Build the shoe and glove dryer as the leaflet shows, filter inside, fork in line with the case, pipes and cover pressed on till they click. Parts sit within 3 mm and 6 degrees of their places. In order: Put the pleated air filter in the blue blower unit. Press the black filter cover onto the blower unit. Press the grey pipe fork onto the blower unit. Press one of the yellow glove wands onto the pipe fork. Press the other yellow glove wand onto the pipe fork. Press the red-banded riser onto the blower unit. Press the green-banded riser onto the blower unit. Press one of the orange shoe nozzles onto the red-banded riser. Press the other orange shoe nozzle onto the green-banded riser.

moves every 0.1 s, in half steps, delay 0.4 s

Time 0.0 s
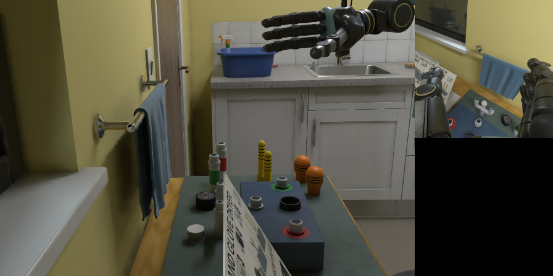C518 R548527497409518462459486590152t500408676i530590678m500590678r470590678e677424551

hold
R497506501500498500500t500503500i500497500m500497500r500497500
R493516501498496499500t500507500i500493500m500493500r500493500
R482534500498490499500t500510500i500490500m500490500r500490500
R474550498498482499500t500510499i500490499m500490499r500490499
R467570499498472499500t500509499i500490499m500490499r500490499
R462582499499464497500t500508500i500490500m500490500r500490500
R460588500501460494500t500507500i500490500m500490500r500490500
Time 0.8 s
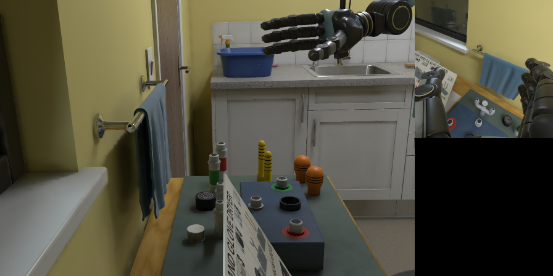C518 R547529497410518460458487590149t500413677i530585679m500585679r470585679e675425550

R458590499502460492500t500507500i500489500m500489500r500489500
R461586498505460489500t500507500i500489500m500489500r500489500
R461584498508460488500t500507499i500489500m500489500r500489500
R462578499513460488500t500508499i500495500m500495500r500495500
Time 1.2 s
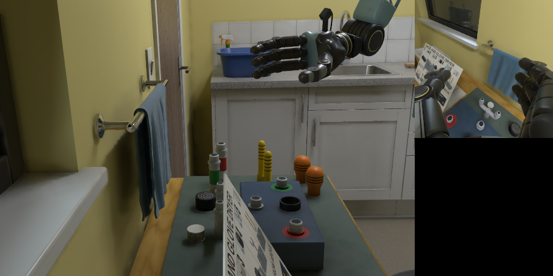C518 R541543496420519443441488580125t500423676i530572678m500572678r470572678e657429545

R464574500515462488500t500509500i500495500m500495500r500495500
R465568498517462488500t500509500i500496500m500496500r500496500e428548495
R466562496520464488500t500501500i500498500m500498500r500498500
R467558495522466487500t500511500i500492500m500492500r500492500
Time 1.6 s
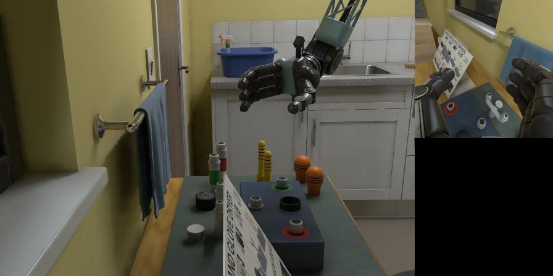C518 R533561495440527425421490560104t500431676i530558678m500558678r470558678e633439545

R468552497526468488500t500501500i500499500m500499500r500499500
R470546498527468491500t500504500
R470542496529468492500t500501500
R471538495530468493500t500502500
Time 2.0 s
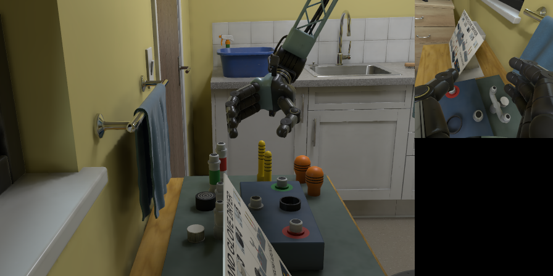C518 R527575494463540416407492537093t500438676i530555678m500555678r470555678e617449544

R473534495531470496500
R474530494530470497500
R476528495532468498500
R473526495533468501500
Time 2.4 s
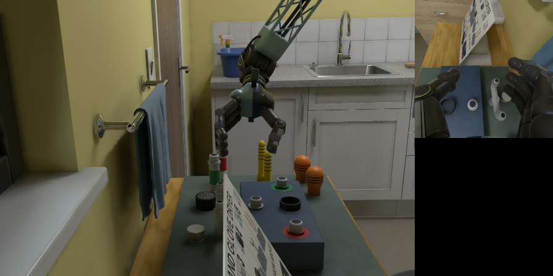C518 R521585494485558420401493513088t500442676i530554678m500554678r470554678e608457541

R474524494532468503500
R476522495531466505500
R476520495532466507500
R474518494533464510500
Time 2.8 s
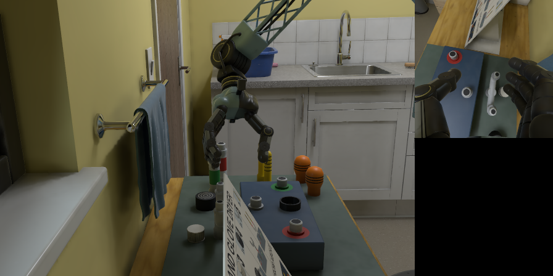C518 R516591493504574433401495490087t500443676i530554678m500554678r470554678e603465533

R475518492532462512500
R474516494529460513500
R475518496529458514500
R475518496527456518500
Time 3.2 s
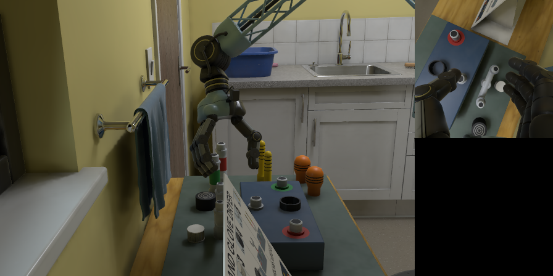C518 R511596493514587452406497466087t500443676i530554678m500554678r470554678e599473523

R474518494526454520500e512528441
R473518495524452523500e519530427
R470518496521448524500e526532421
R472520497517448524500e525530428
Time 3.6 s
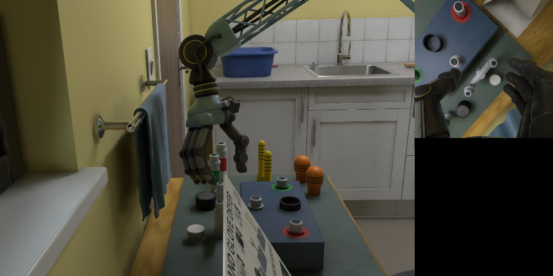C518 R506600493516596476420499440087t500443676i530554678m500554678r470554678e598480512

R471520499513450522500e522520448
R475522501511454519500e515514465
R478520500507462517500e513512473
R484518501504472513500e510512476
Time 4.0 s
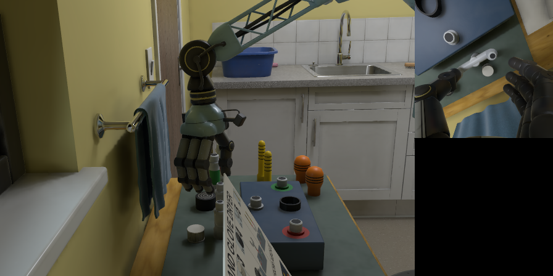C518 R501603492508599493441499419087t500443676i530554678m500554678r470554678e601486500

R488514501503482508500
R493508501502490505500
hold
hold
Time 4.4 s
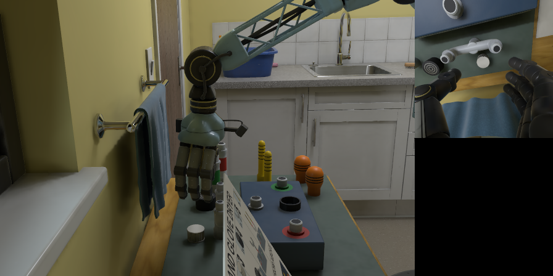C518 R495607492496600501470500405087t500443676i530554678m500554678r470554678e604490492

hold
hold
R496522507t500501500i500498500m500498500r500498500
R491546513t500505500i500495500m500495500r500495500
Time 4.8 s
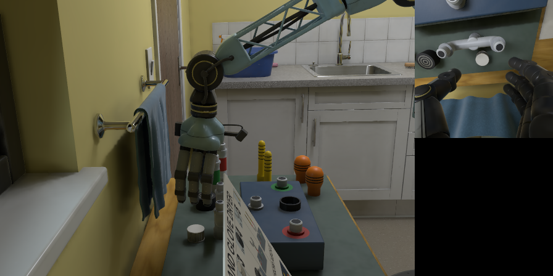C518 R493609492492600502479500402087t500443676i530554678m500554678r470554678e604491490

R487570516t500508500i500491500m500491500r500491500
R487576513t500511500i500489500m500489500r500489500
R489578508t500512500i500488500m500488500r500488500e473546504
R490574506t500512500i500488500m500488500r500488500e475542505
R493564505t500512500i500488500m500488500r500488500e480536504
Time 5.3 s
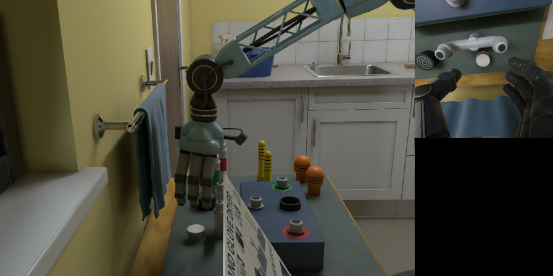C518 R493612493491600502479500402086t500444676i530553678m500553678r470553678e603494490

R495550502t500512500i500489500m500489500r500489500e487530500
R497536501t500506500i500495500m500495500r500495500e491522500
R499522502t500506500i500496500m500500501r500496500e493514501
R500516504t500503499i500499500m500499500r500499500e497508501
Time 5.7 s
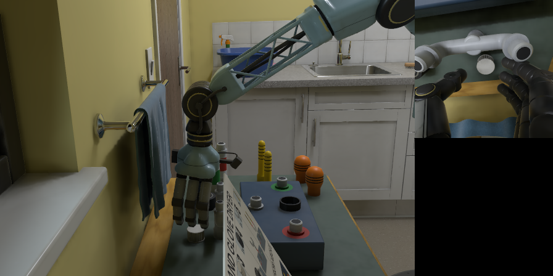C518 R490629496492600502478500402059t500457676i530539678m500539678r470539678e597503491

R499510502t500506498i500497499m500496499r500497499
Rt500507498i500497499m500494499r500497499
Ri500496499m500494499r500496499
Rt500506499m500493499
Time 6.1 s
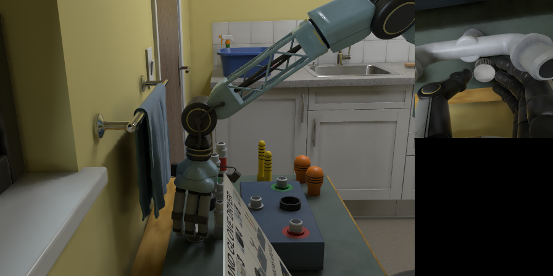C518 R490636496492600502479500402042t500466676i530530678m500532678r470530678e595508491

Rt500507499
Rt500507498i500498500m500491498r500498500
R502496501t500508498i500497500m500490498r500497500
R502488501t500509498
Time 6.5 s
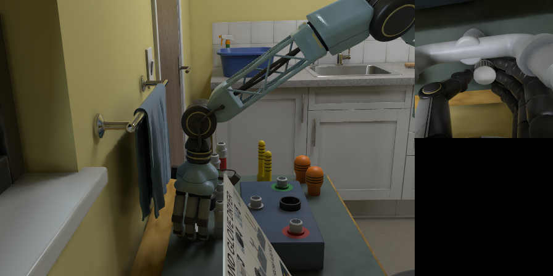C518 R489638496491600502479500402039t500469675i530526677m500532678r470526677e595509491

R502472501t500506498i500499500m500491498r500499500
R500456504502500501500t500504499i500501500m500492498r500501500
R501436512501502503500t500502500i500502501m500493499r500502501
R502420523502506505500t500501500i500503501r500503501
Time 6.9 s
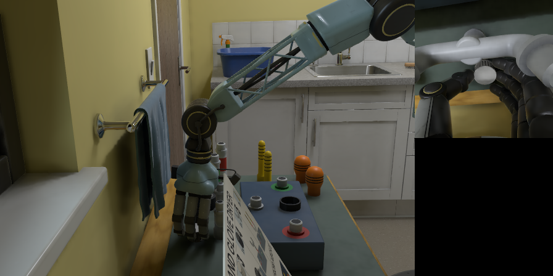C518 R490637496491600502479500402038t500470675i530523677m500532679r470523677e595509491

R509408536502508505500t500501500m500494499e531430509
R516402544502506505500t500501500e536422514
R527398545502502501500t500501500e538418519
R541400539500494496500i500501500r500501500
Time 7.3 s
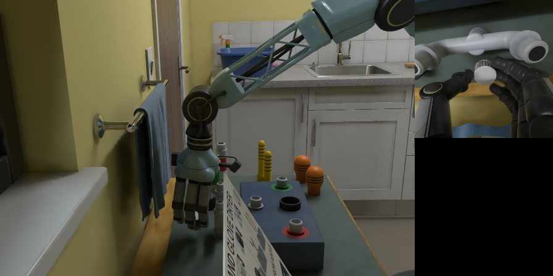C518 R490627498490599502478500403039t500470676i530524677m500532679r470524677e597504490

R553414520497484487500
R563436505498474481500m500496499
R564458489498468477500i500501500r500501500
R564476479498466477500t500501499
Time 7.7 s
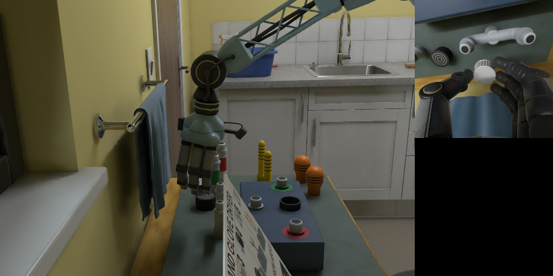C518 R494608506487599503475500403040t500468676i530525678m500532679r470525678e604488493

R564488476500464478500e513496487
R562496475502464479500e515502479
R563504473504462479500t500504499i500499500m500495499r500499500e515508470
R561510477503462481500t500507498i500498499m500494498r500498499e518512464
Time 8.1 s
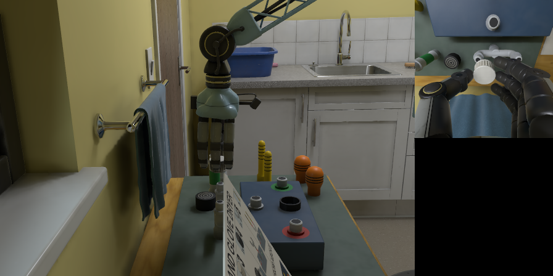C518 R504596507496600501490500401040t500468676i530526678m500531679r470526678e611476497

R564518479504462484500t500509498i500496499m500493498r500496499e522510464
R566524480505462485500i500497499r500497499e528512458
R568526485505462487500t500507499e533508456
R570532490505462489500t500505499e535506457
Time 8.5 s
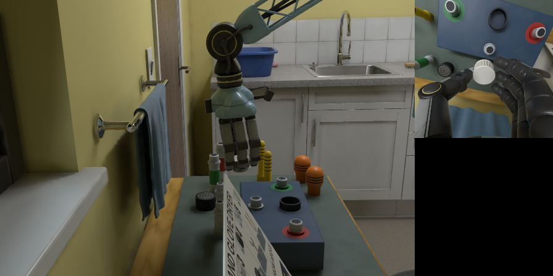C518 R519595502511599503518500402040t500468676i530526678m500531679r470526678e614474494

R565536495504466493500t500503500i500501501m500493499r500501501e539508454
R560538501502470496500t500502500i500502501m500494499r500502501e538506461
R551536505501474498500t500501500e530500475
R543534508500478500500i500502500e521494490
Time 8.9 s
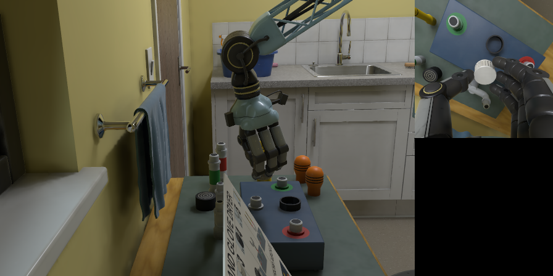C518 R532599498519598509544500410039t500470676i530524677m500532679r470524677e620476486

R529528508500486500500t500501499m500495499r500501500e511494496
R518522505500492500500
R508512502r500501500
Rt500503499
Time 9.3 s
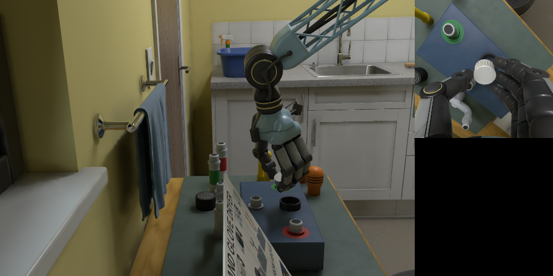C518 R544607499518597514561500421040t500469676i530525678m500532679r470525678e627476479

Rt500505499i500499500m500494499r500499500
Rt500507499i500498500m500493499
Rr500498499
R500502500t500505499
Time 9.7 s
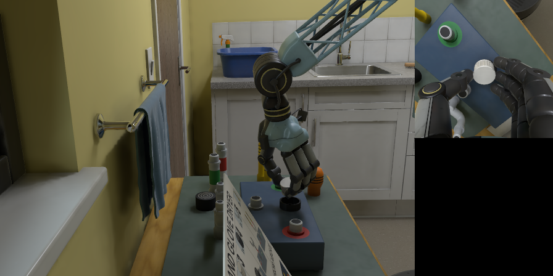C518 R547611500517597515565500424040t500468676i530526678m500531679r470526678e629476479

R501510494501500498500t500503499m500493498r500500499
R502518487t500502499i500501500m500494498r500501500
R502520487501500498500t500501500r500502501
R499514493m500495499
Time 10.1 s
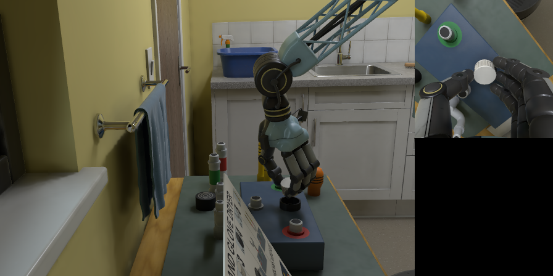C518 R547611500517597515565500424039t500470676i530525678m500532679r470525677e629476479

R495506497496500504500
R493504496491500509500t500503499
R500504500485500517500
R507506504479500523500i500501500
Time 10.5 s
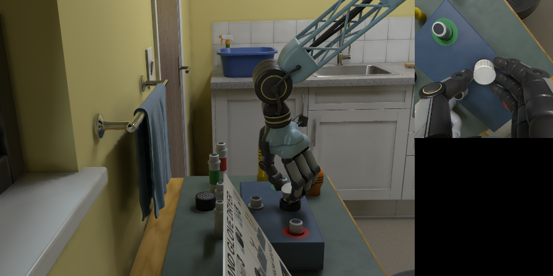C518 R548614498519597516565500424039t500468676i530525678m500531679r470525677e628478477

R512506508476500526500
R511506510478500525500
R509512509484500519500t500504499m500495499
R506516505t500505499i500499500r500499500
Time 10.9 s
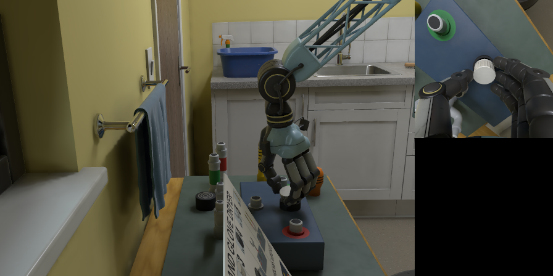C518 R547616497511599509565499424040t500468676i530526678m500531679r470526678e628475479

R503514504m500494499
R502512501499500502500
Rt500504499
Rt500501500i500501500m500496499r500501500
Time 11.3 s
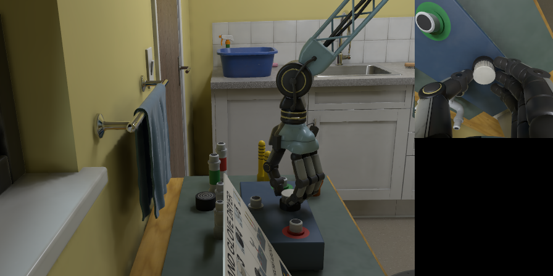C518 R548618498496600496565499424040t500468676i530526678m500531679r470526678e630465488

hold
hold
Rt500503499
Rt500502500m500498500
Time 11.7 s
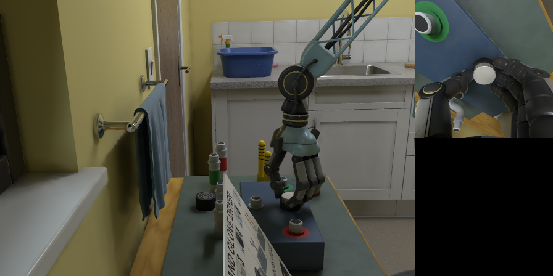C518 R549619499495600495565499424039t500469676i530525678m500531679r470525678e629465490

R500504500t500501500m500500501
Rt500499500m500501500
Rt500499500i500501500r500501500
Rt500498500i500502500m500501500r500502500
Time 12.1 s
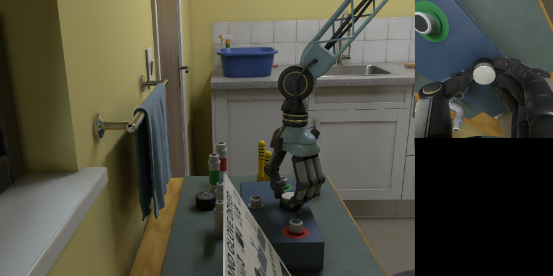C518 R549619499495600495565499424040t500468676i530526678m500531679r470526678e629465490

Rt500498500i500502500m500501500r500502500
Rt500494500i500506500m500505500r500506500
Rt500490499i500510500m500509499r500510500
Rt500487499i500513500m500511499r500513500
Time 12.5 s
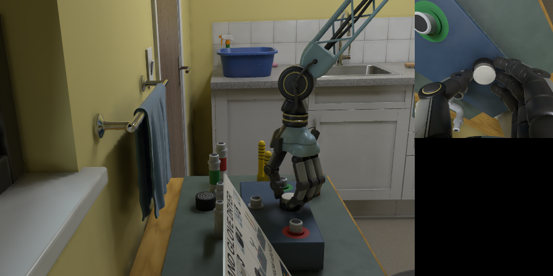C518 R549619499495600495565499424043t500467676i530527678m500533679r470527678e629465490

R499496502t500499500i500502500m500500499r500503500
R501488503t500501500i500502500m500499500r500502500
R497476505500498500500t500499500i500503500m500501500r500503500
R486462511500494500500t500494500i500508500m500507500r500508500
R467456521501490498500t500490500i500511500m500510500r500511500
